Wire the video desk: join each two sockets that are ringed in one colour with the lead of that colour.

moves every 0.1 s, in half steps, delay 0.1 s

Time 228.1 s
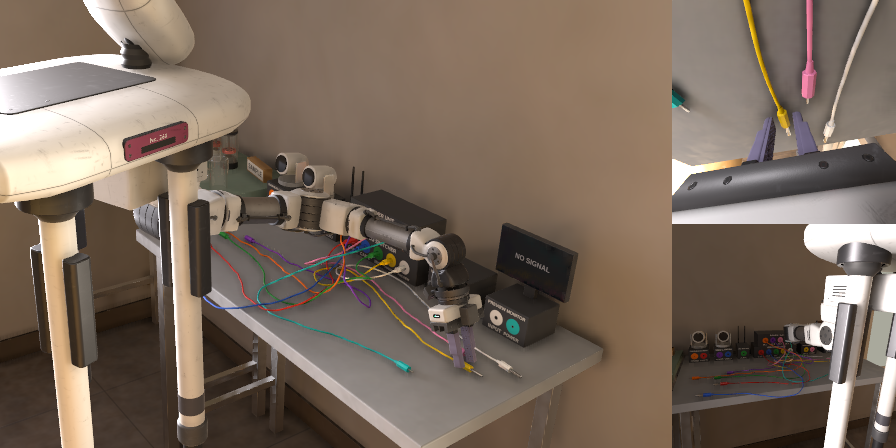C524 R580726579525592471575500566026e495676654

hold
hold
R500500500500500500474
hold
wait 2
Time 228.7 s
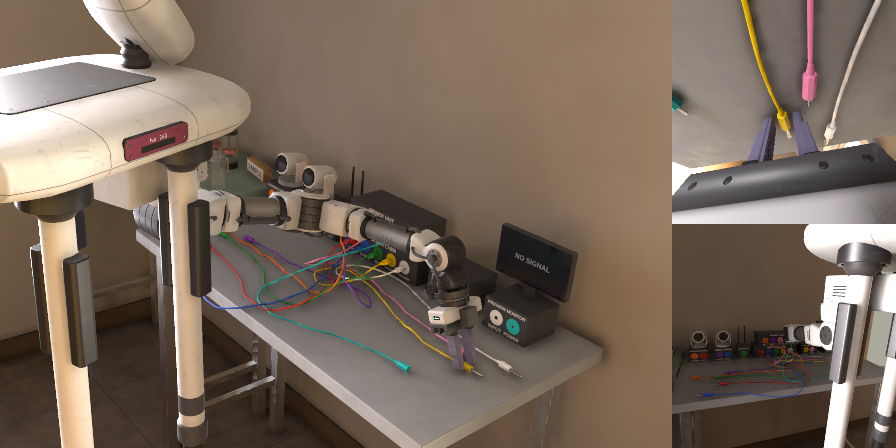C524 R580726579525592471576500565020e495676654

hold
hold
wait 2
R500484502500490500500
R500464504500480500500
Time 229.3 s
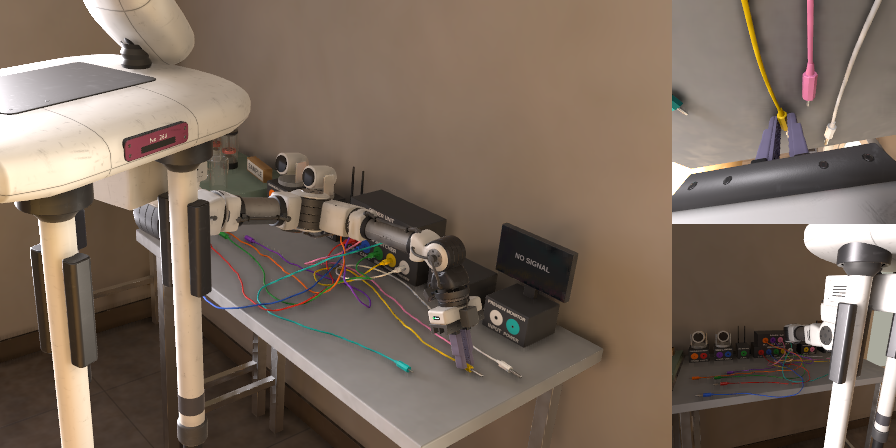C524 R580726579525592471575500566012e495676654

R497450512500470500500e497466512
R491448525500460500500
R479454549500452500500
R469466568500448500500
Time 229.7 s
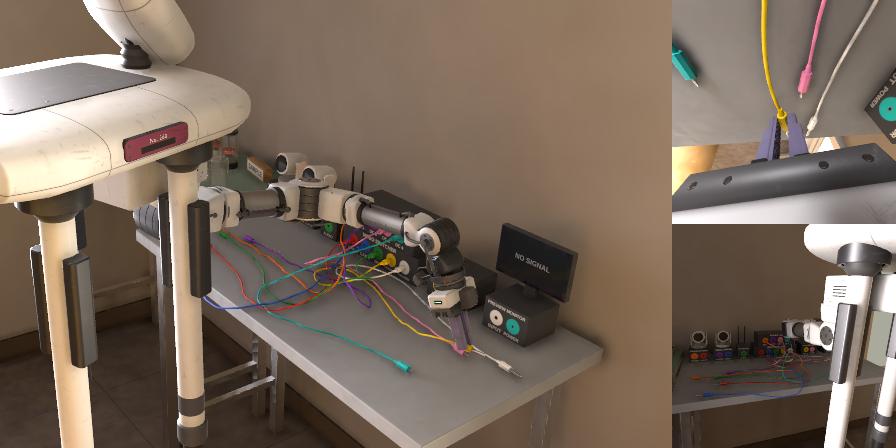C524 R579716583532592478556500583012e494671657

R461478585500446502500e449484550
R456486593500446502500e443486551
R452490596500446500500e439490549
R452492596500446500500e439494545
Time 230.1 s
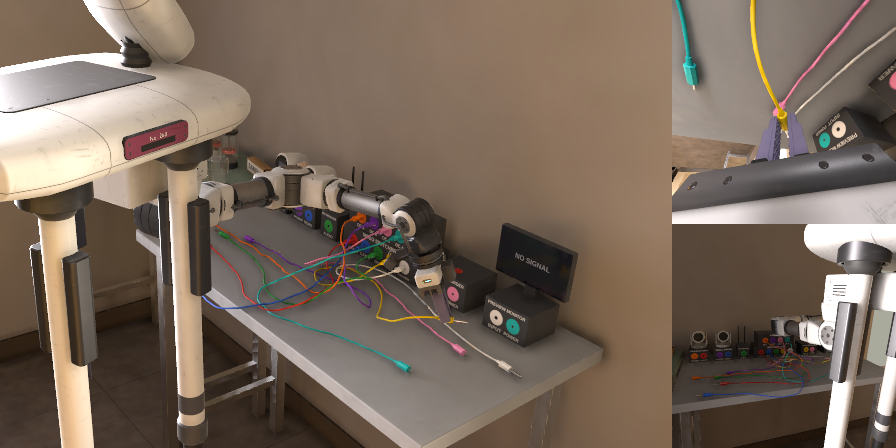C524 R570711602538592492519500598012e484667667

R452490596500446500500e440494539
R452490596500446502500e443494534
R458496593500446502500e449496528
R468504588500446500500e458502521
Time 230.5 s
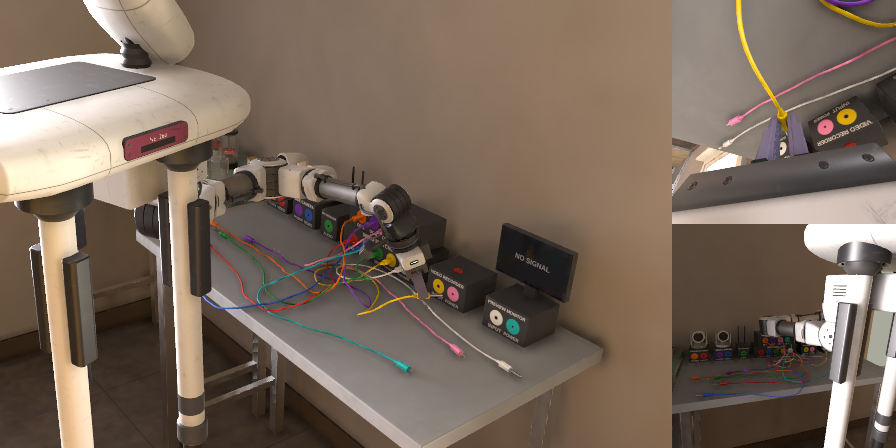C524 R560709623538592508478501598012e470666676

R488520572500450500500e479506508
R506540558500454502500
R523542544502462500500
R532538535502472500500
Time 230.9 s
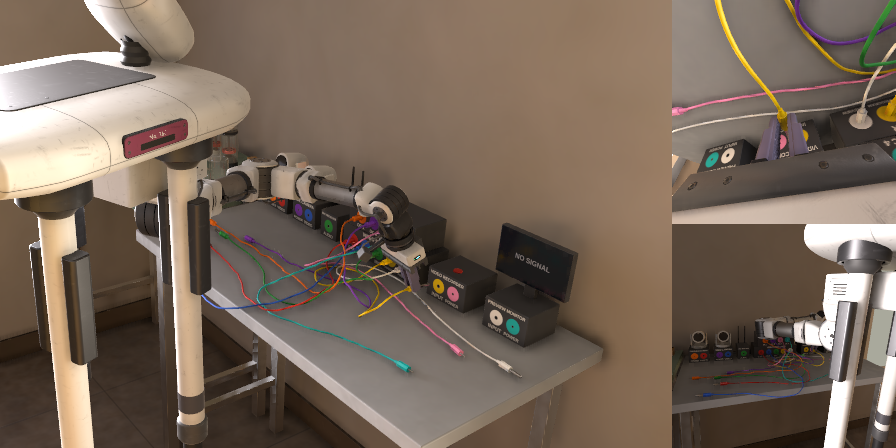C524 R559716639532592522442501582012e466669678

R529524525500484500500
R522510518
R513500511
R507498505
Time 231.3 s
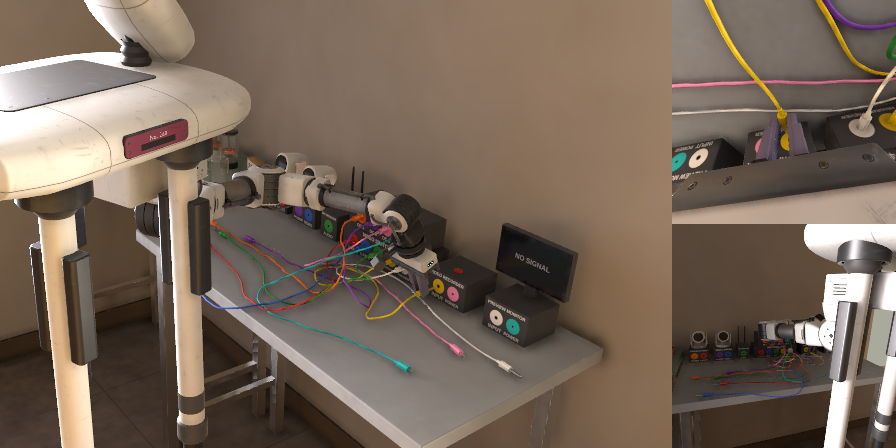C524 R564719643530592524436501577012e468671676

R502500502
hold
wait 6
R504500504
R507500505
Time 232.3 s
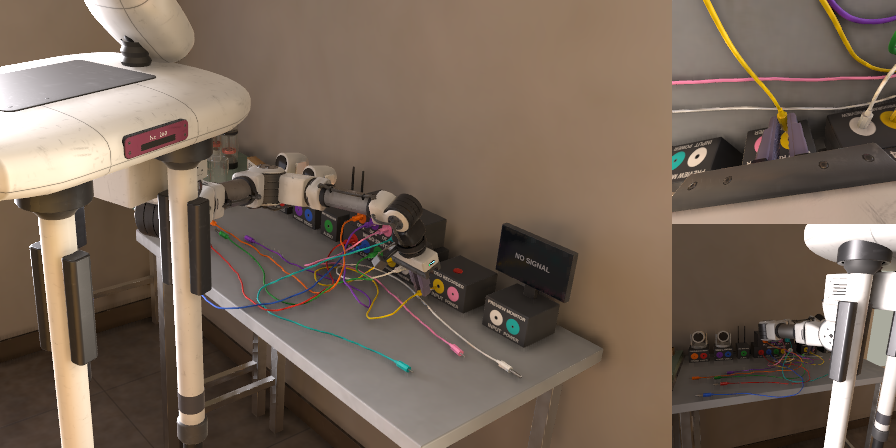C524 R564719643530592524437501577012e469671676

R509500507
R509500507
R509500507e504492500
R509500507
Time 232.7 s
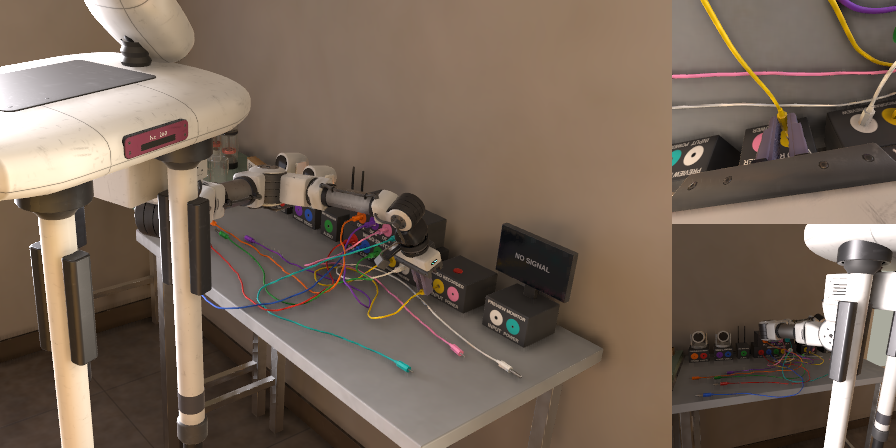C524 R566719645530592524436501577012e469671676

R509500507
R509500507
R509500507
R511500509
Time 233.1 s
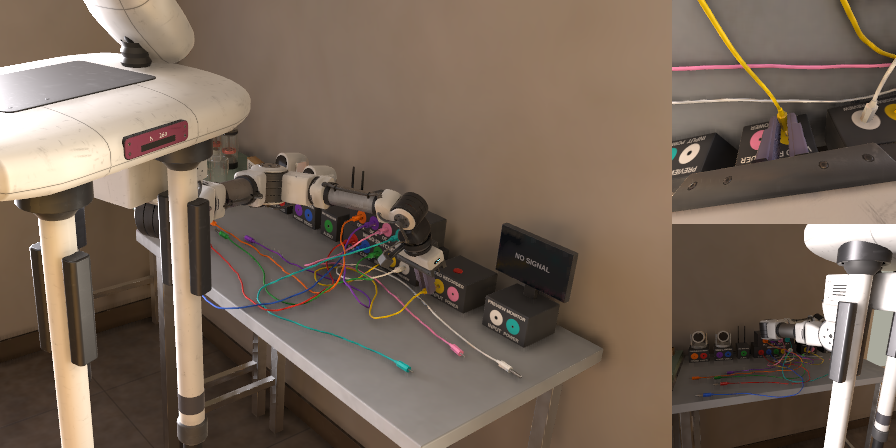C524 R568719646530592524436501577012e470670675

R511500509
R511500509
R511500509
R513500511
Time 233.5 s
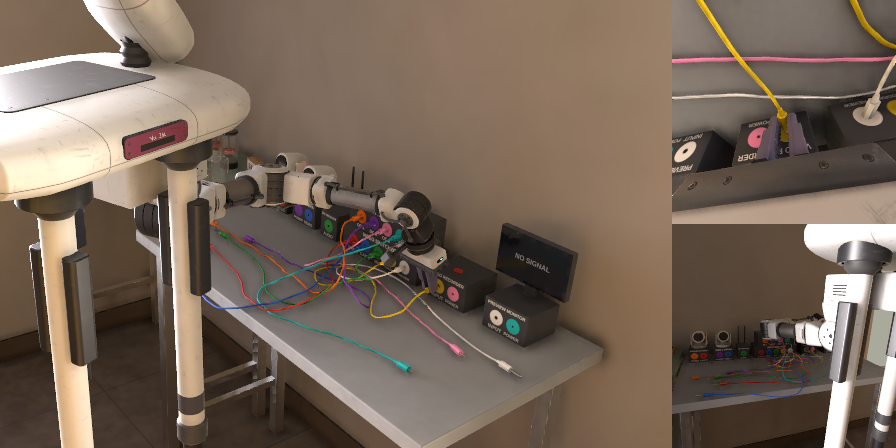C524 R569719647529593523436501577012e471670675

R513500513502500498500
R513500513
R515500512
R515500512
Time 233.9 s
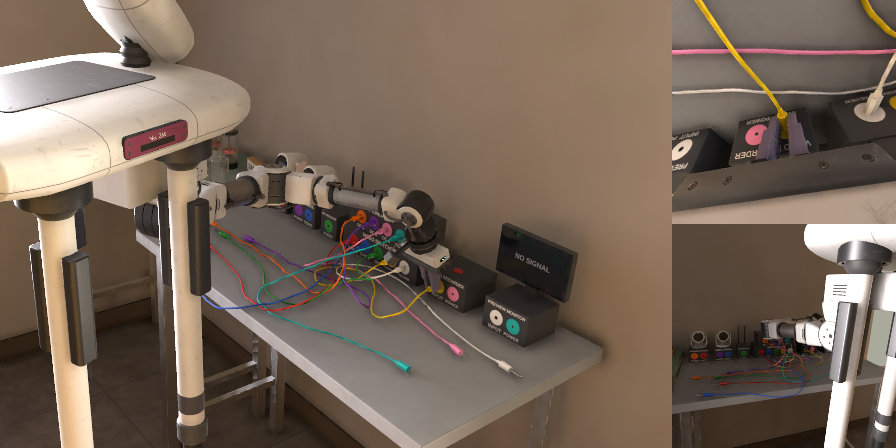C524 R571719649529593523436500577012e472670674

R515500512
R513500513
R509500509
R507500505
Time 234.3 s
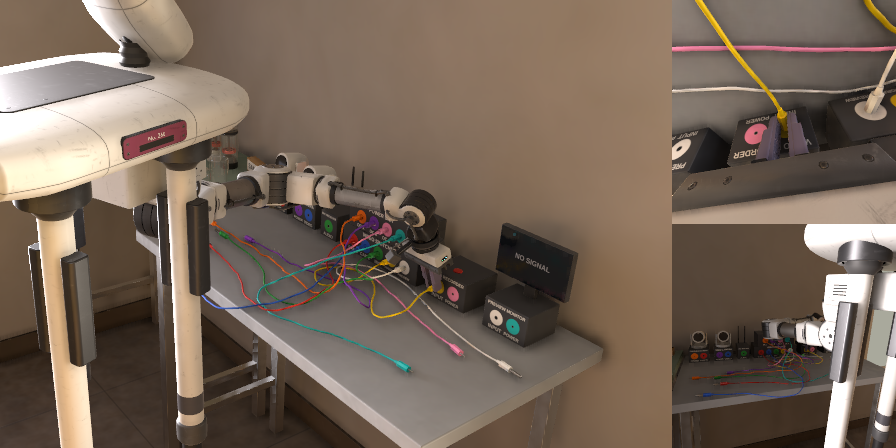C524 R571719649528593523436500577012e472670674

R502500504
R500500502
hold
hold
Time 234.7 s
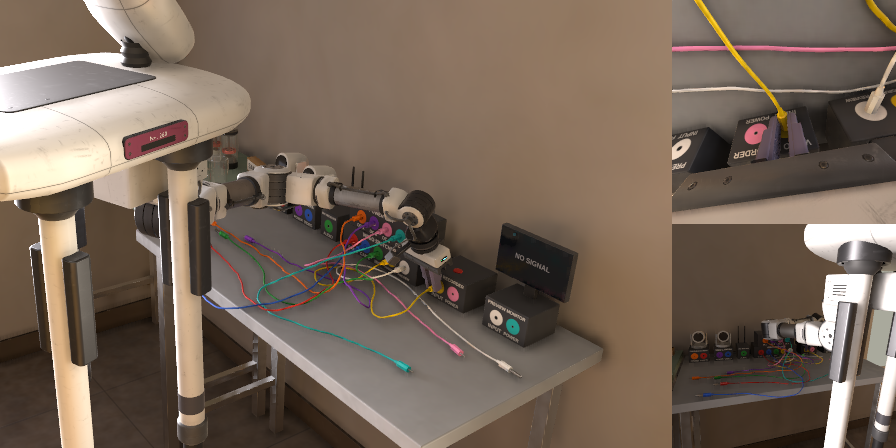C524 R571719649529593523436501577012e472670674

R500500500502500498514
hold
hold
hold
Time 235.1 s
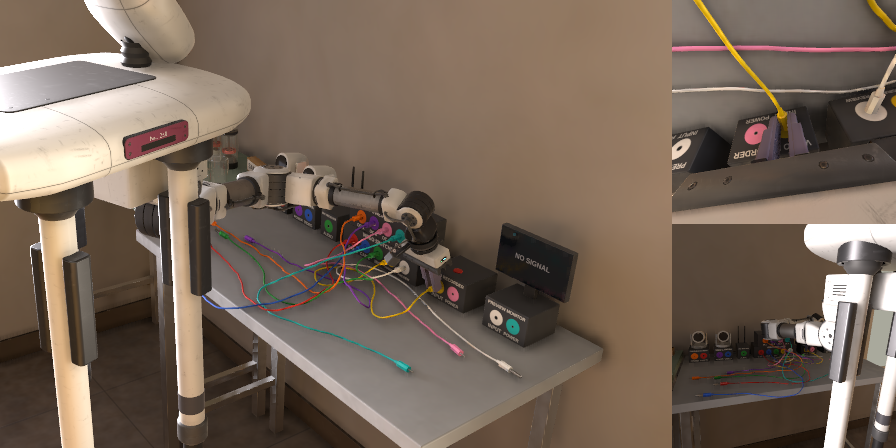C524 R571719649530592524436501577012e472670674

hold
R500500502500500500500
hold
hold
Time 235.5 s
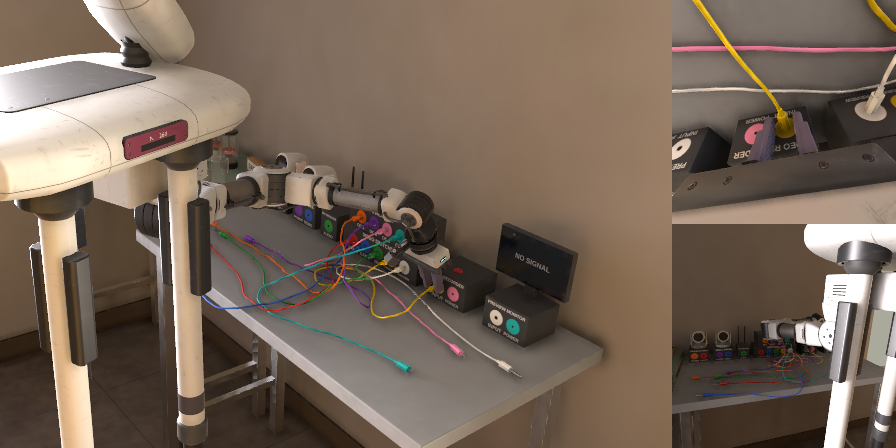C524 R571719649530592524436501577026e472670674

hold
R495484492e500486504
R488466485500504500500e497476506
R484454468500518500500
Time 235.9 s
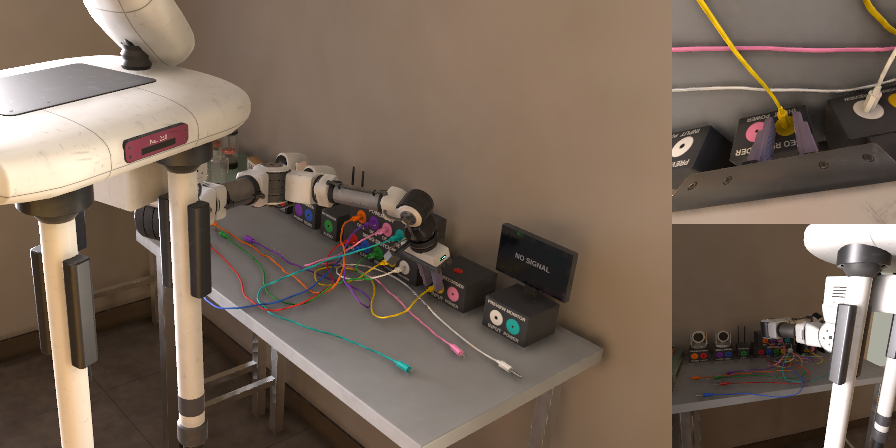C524 R571717648530592524437501577026e472669675

R483452452500532500500
R483464439500542502500
R489476435500548502500
R496484432500552500500e502494500
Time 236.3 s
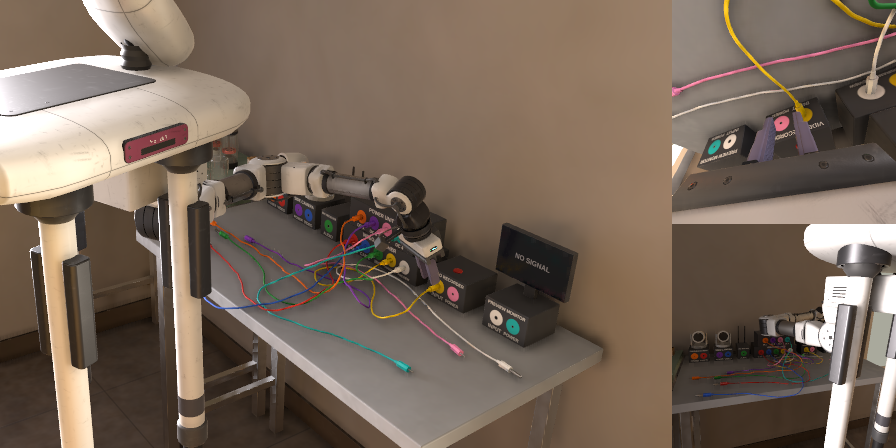C524 R567708637535592516458500591026e470665676

R503490433500554500500e508494497
R509496435500552500500e515500490
R515500436498552500500e521506486
R523504435498552500500e526506483
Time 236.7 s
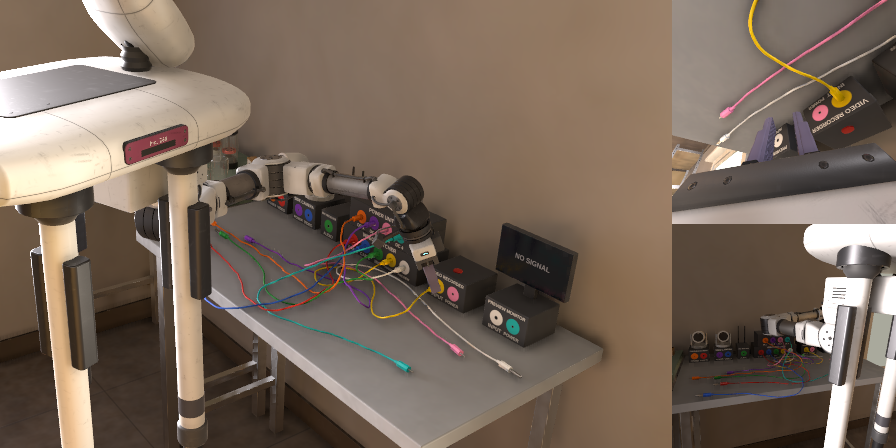C524 R568706623539592501496500600026e472665675

R525510435500552500500
R525510437500552500500
R525510439500552500500
R522518441500552500500
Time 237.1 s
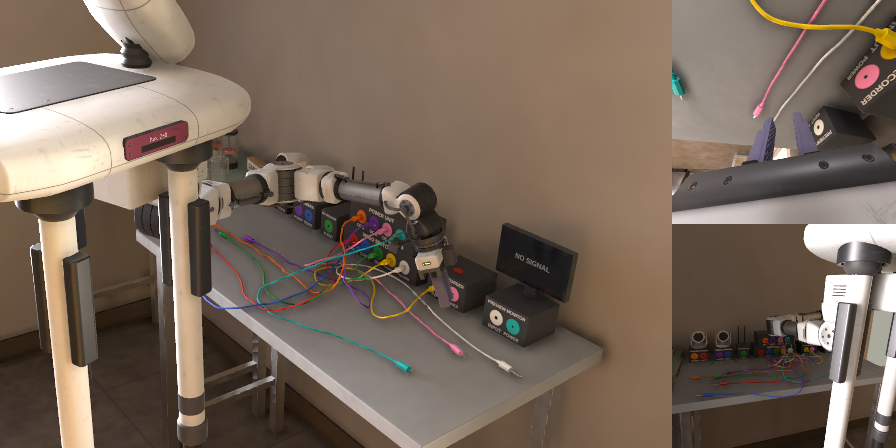C524 R573708609536592486535500594026e479666671

R520524447500552500500e531514474
R517530454500548500500e527514475
R514532462500544500500e524516477
R511530471500536500500
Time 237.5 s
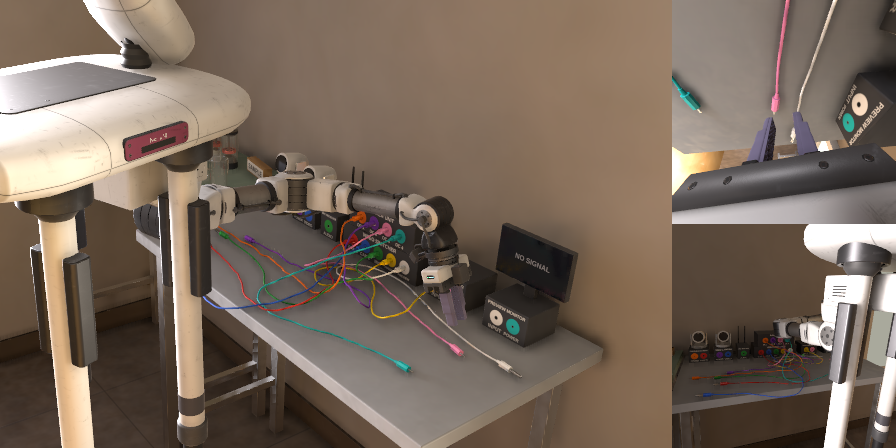C524 R578713598528593475567500574026e486670665

R508526477500528500500
R504518483500520498500
R503512490500512500500
R502506496500506500500
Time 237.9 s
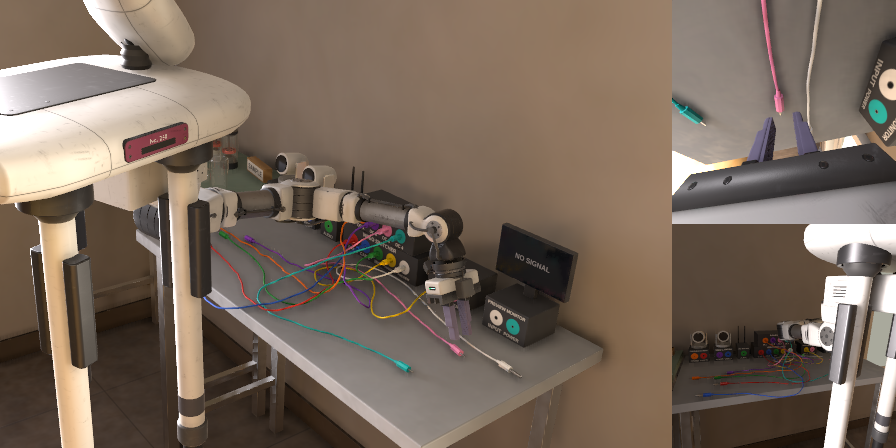C524 R579718593523592470580500560026e489673661

hold
hold
hold
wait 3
R498504502500506500500
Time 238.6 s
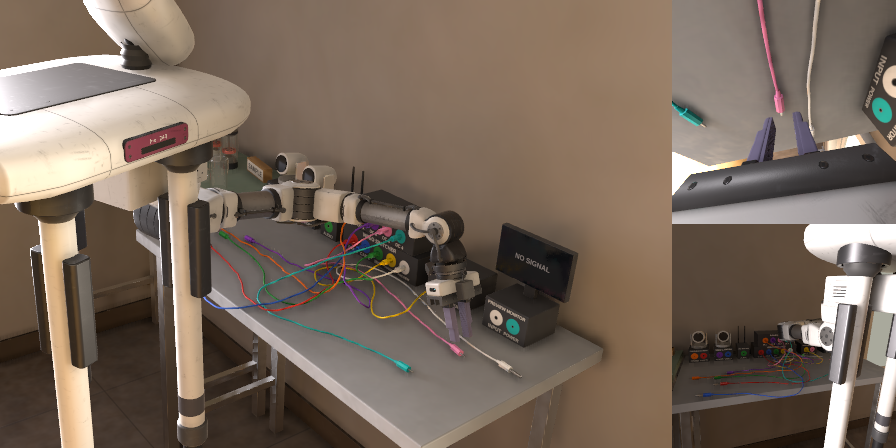C524 R579719593523592469581500559026e490673660

R494510505500512500500
R492522505500516500500
R492532505500518500500
R494530503498512500500
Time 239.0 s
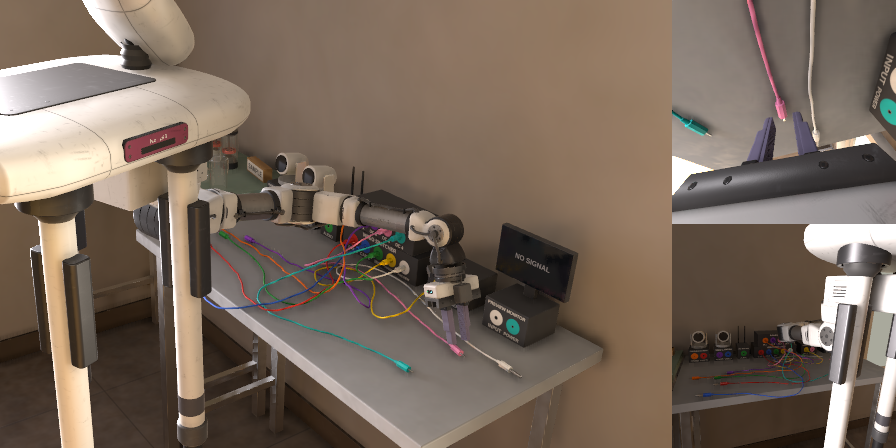C524 R578722594520592467586500551026e489675660

R498520500
R500510500
hold
hold
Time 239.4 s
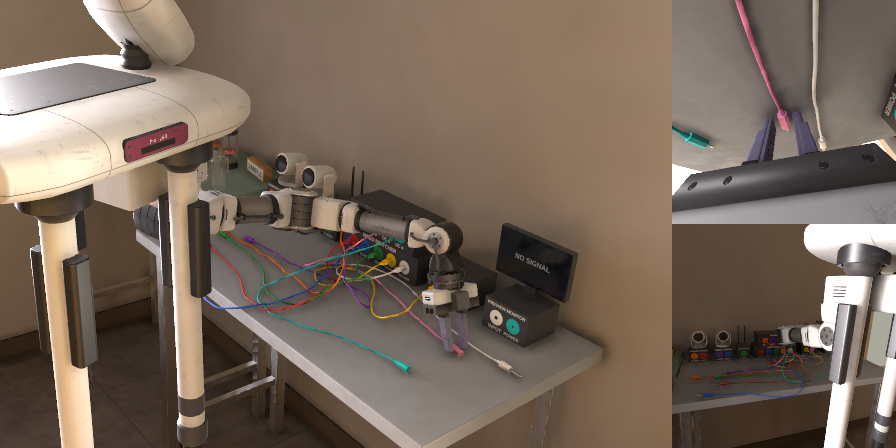C524 R578726594518592466588500548026e489678660

R500500500500500500474
R500502500
hold
hold
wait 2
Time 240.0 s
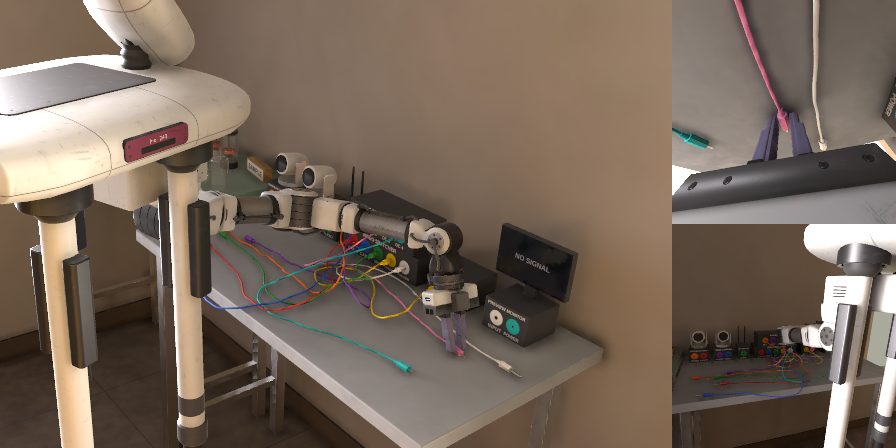C524 R578726594518592466588500548013e489678660

hold
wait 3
R500488502500492500500e500486504
R502476502500482500500
R502466504500470500500
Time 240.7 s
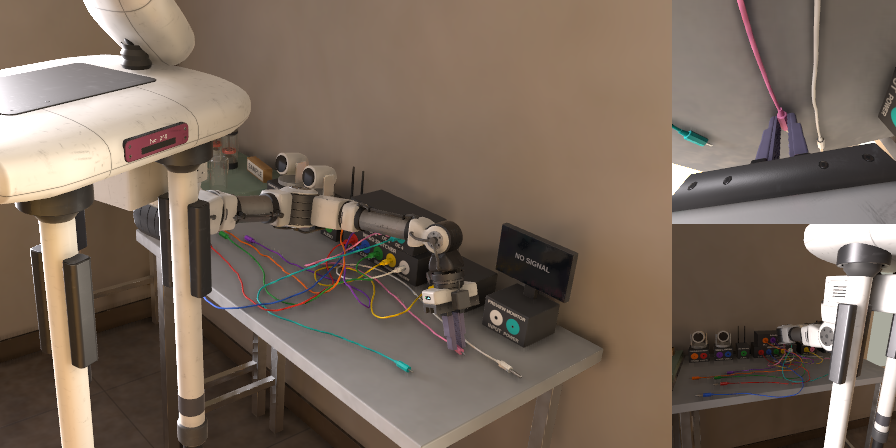C524 R578725594520592467586500552012e488677661

R501458508500460500500
R496456517500452500500
R491460525500448500500e482472520
R486470540500446500500e477474525
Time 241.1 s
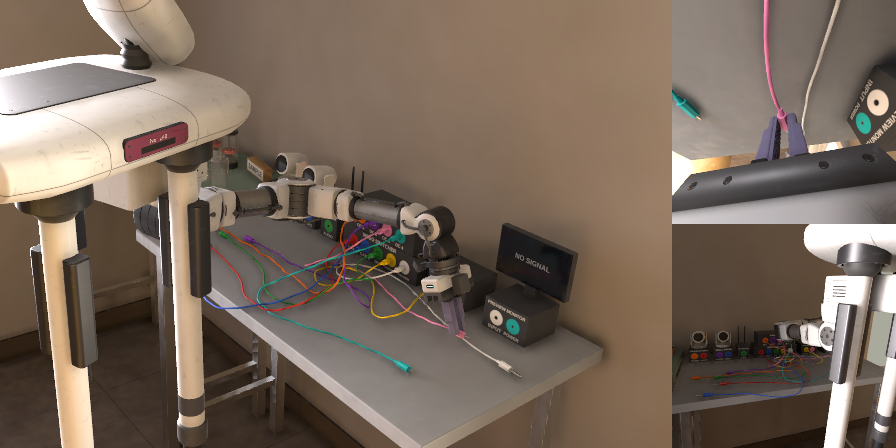C524 R577716597529592474566500575012e487673663

R481480548500446500500e471482527
R476486557500446500500e467488528
R474486559500446500500e467488526
R472488559500446500500e468490524
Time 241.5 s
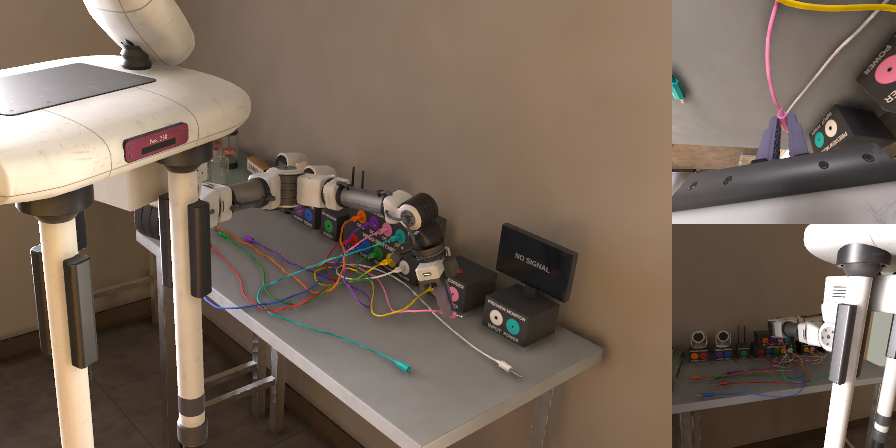C524 R572711609538592490525500597012e478668671

R473490561500446500500e470490519
R477492561500446500500e474490517
R480496557500446500500
R488508552500446502500
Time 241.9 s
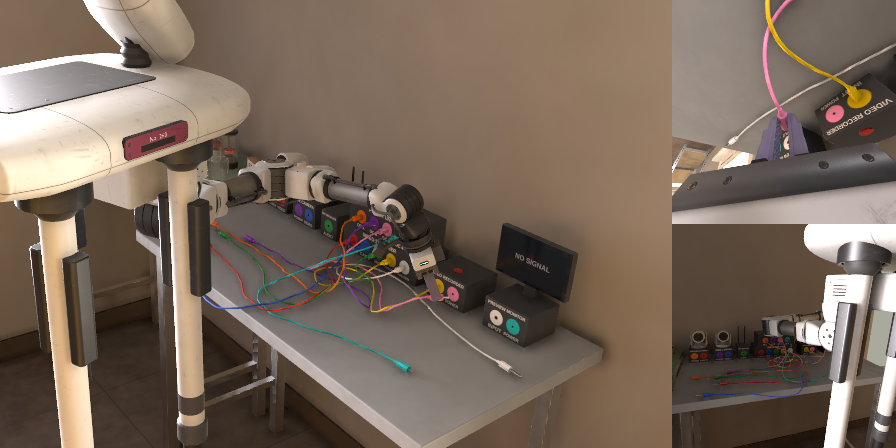C524 R568709621539592504490500600012e473666674

R499516546500448500500
R510530537500450500500
R517536530500454500500e523510485
R523534528500462500500e524506483
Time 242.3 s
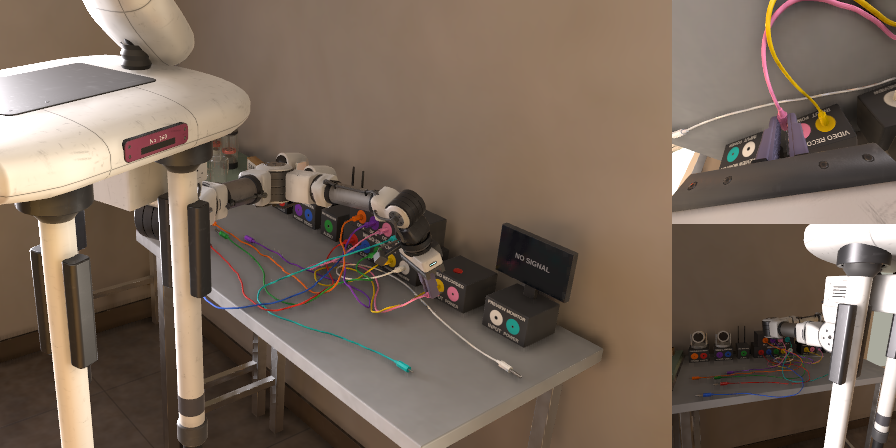C524 R568714630535592517453501588012e474668674

R527526527500470500500
R525518521500480500500
R520510516
R513502511
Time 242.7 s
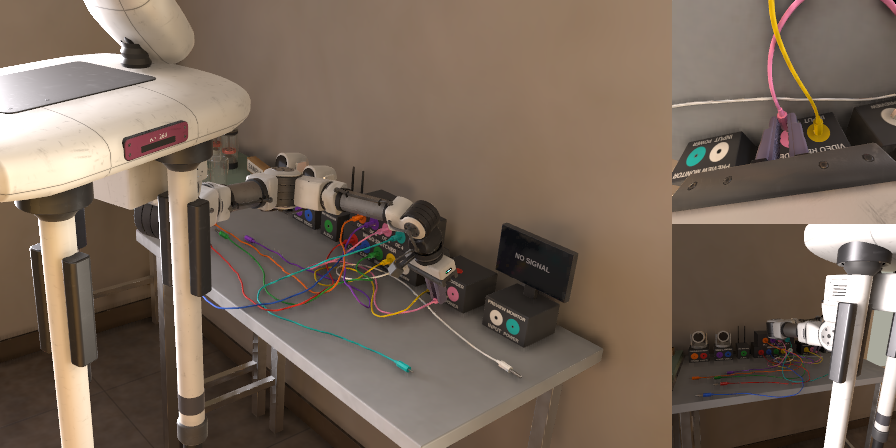C524 R573719635530592524437501578012e478670670

R507498505500500498500
hold
hold
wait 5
R502500502
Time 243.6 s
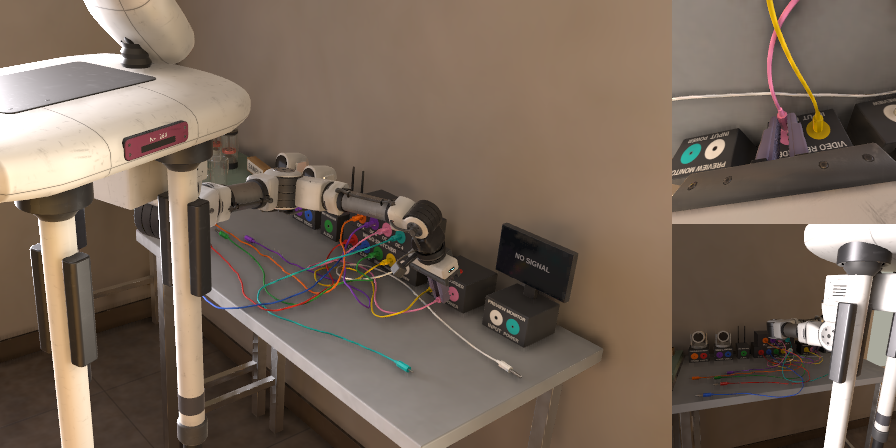C524 R575719636531592524437501577012e479670670

R505500506
R507500507
R509500507
R509500505
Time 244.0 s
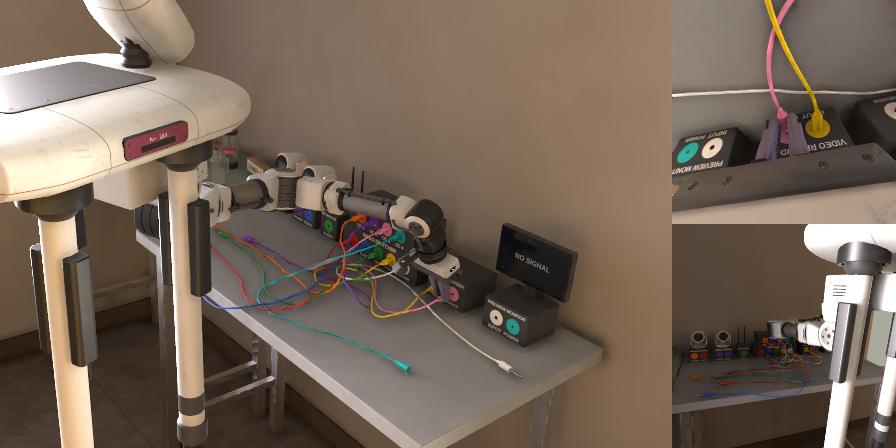C524 R576719638531592524437501577012e479670670

R509500505
R509500509
R511500509
R513502511
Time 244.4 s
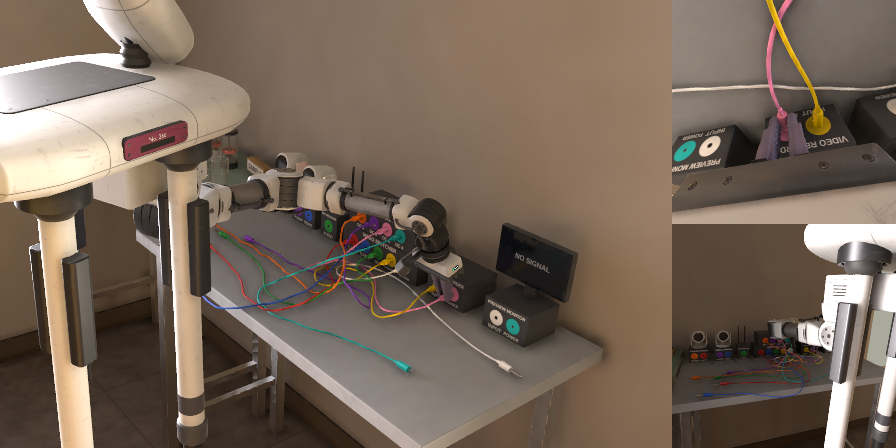C524 R577719639531592524437501578012e480670669

R511502511
R513502513
R518502514
R520502518
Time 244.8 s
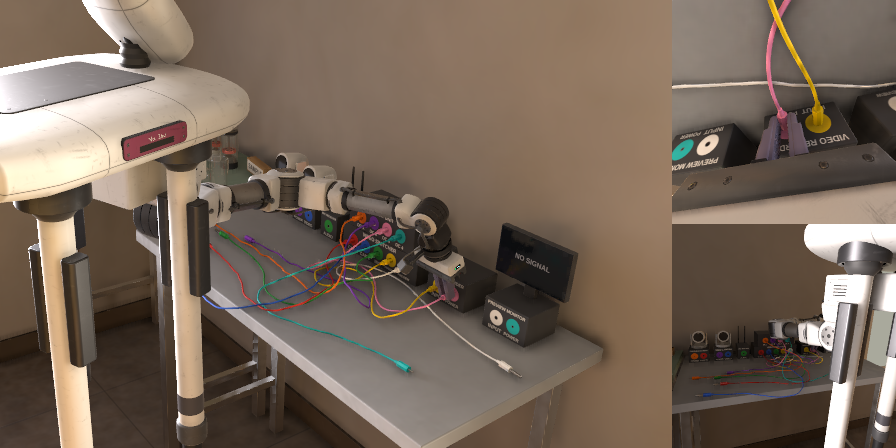C524 R578719639530593523437501577012e480670669

R518502516
R513502513e502492500
R509502509
R505502506
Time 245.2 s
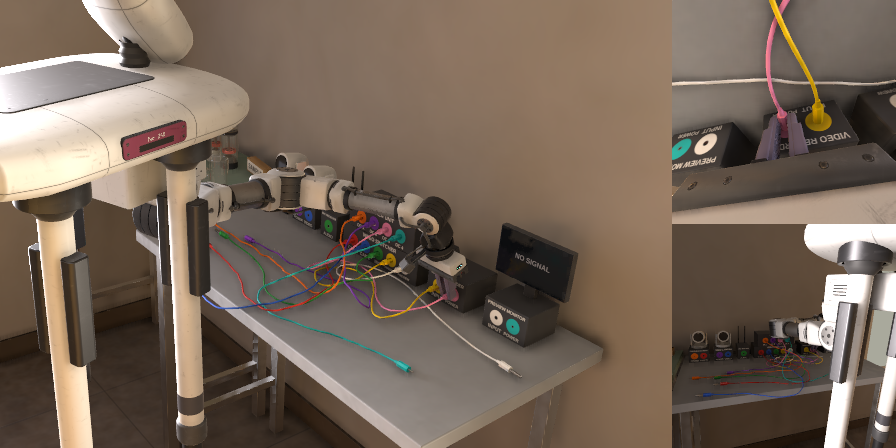C524 R579719640529593523437501577012e481670668

R500502502
hold
hold
R500500502502500500514
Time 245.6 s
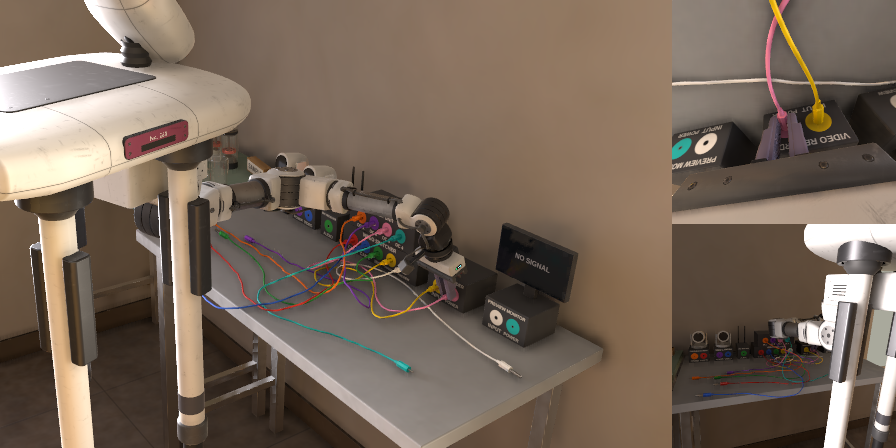C524 R579719640531592524437501577012e480669669

hold
hold
hold
hold
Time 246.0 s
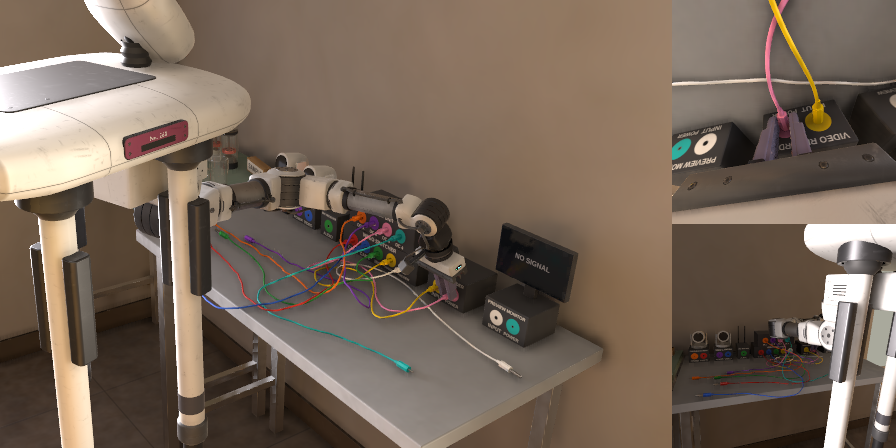C524 R579719640531592524437501577026e480669669

hold
hold
hold
R495484494
R488466485500504500500
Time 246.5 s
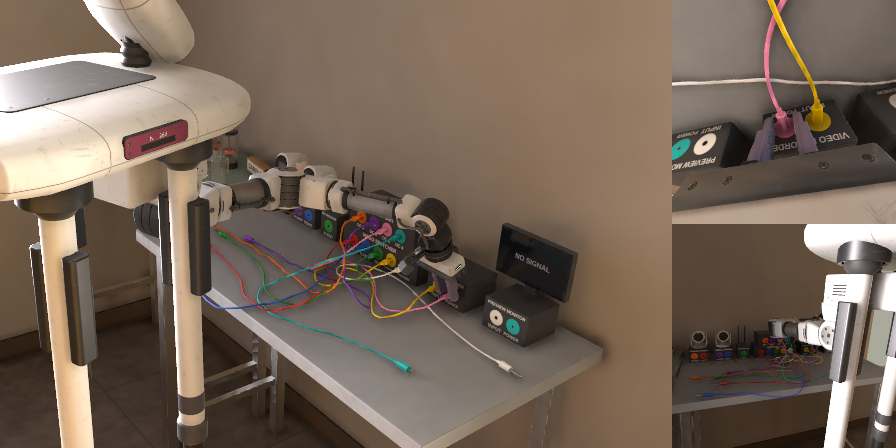C524 R578719640531592524437500577026e480669669

R482454466500516500500
R482452446500530500500
R486462431500542500500e500478502
R492474424500550502500
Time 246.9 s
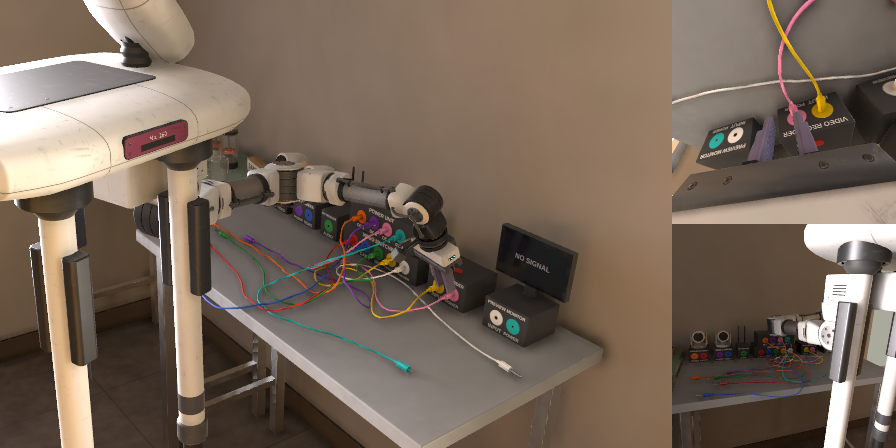C524 R575709631534592519450501586026e479666670

R504484423500554502500
R516492426500554500500
R529498430500552500500
R539502431498552500500e535500472
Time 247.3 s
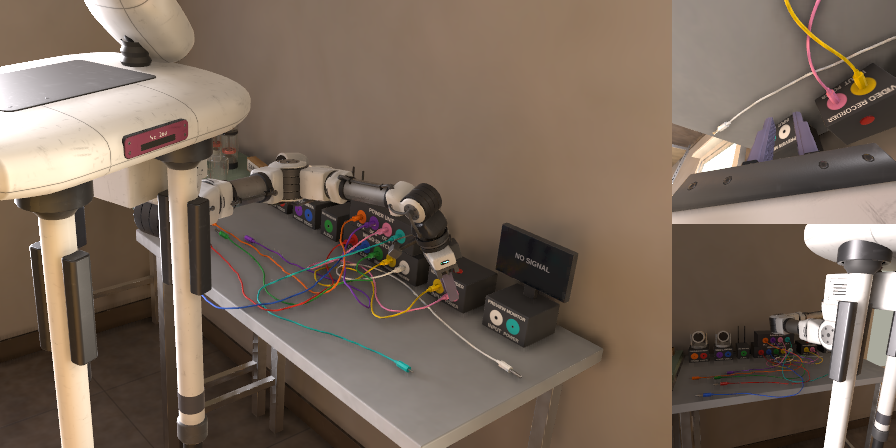C524 R577706615539592505487500599026e482664668

R545504433498554500500
R545506433500554500500
R545506433500554500500
R545508435500554500500
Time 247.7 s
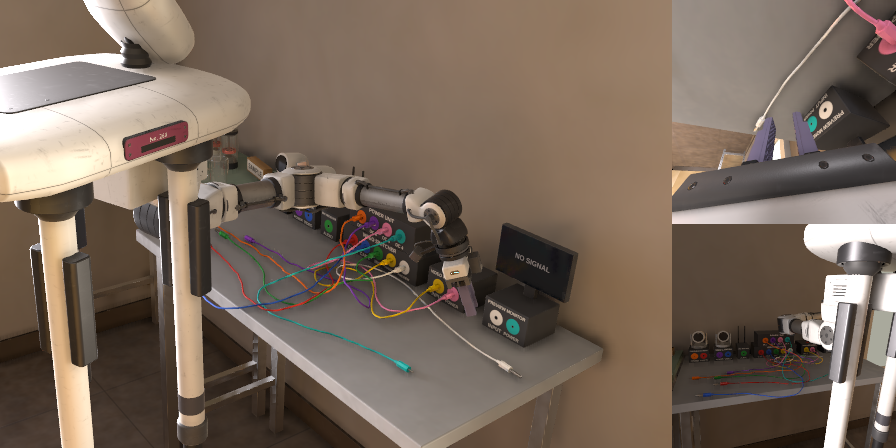C524 R586707600537592489527500596026e490665661

R544514439500554500500
R542520443500552500500e541506449
R537528450500548498500e535508452
R530532458500544498500
